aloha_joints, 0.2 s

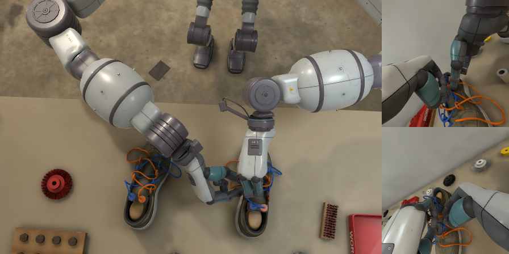R joints 126 34 -88 92 -90 36 -88, 867 108 99, -16 89 -43, 92 -2 -38, 0, tips 20 47 153, 26 66 155, 9 55 79. L joints 133 44 -93 114 28 -81 69, 865 144 110, 45 27 -85, -89 8 -45, 0, tips 24 -49 134, 28 -66 136, 9 -54 92. Torso joints 239. Base. Camera 980 5 1023, -27 -6 -96, -16 99 -1
[2.324, 0.764, -1.618, 1.989, 0.489, -1.419, 1.204, 0.00, 0.024, -0.049, 0.134, 0.028, -0.066, 0.136, 0.009, -0.054, 0.092, 2.203, 0.597, -1.531, 1.608, -1.579, 0.634, -1.535, 0.00, 0.020, 0.047, 0.153, 0.026, 0.066, 0.155, 0.009, 0.055, 0.079, 0.239, 0.000, 0.000, 0.000]

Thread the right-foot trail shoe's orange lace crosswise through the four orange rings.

[2.324, 0.765, -1.618, 1.990, 0.489, -1.419, 1.204, 0.00, 0.025, -0.050, 0.132, 0.029, -0.062, 0.134, 0.009, -0.054, 0.089, 2.203, 0.594, -1.531, 1.607, -1.579, 0.633, -1.536, 0.00, 0.022, 0.060, 0.149, 0.028, 0.052, 0.149, 0.009, 0.055, 0.079, 0.239, 0.000, 0.000, 0.000]
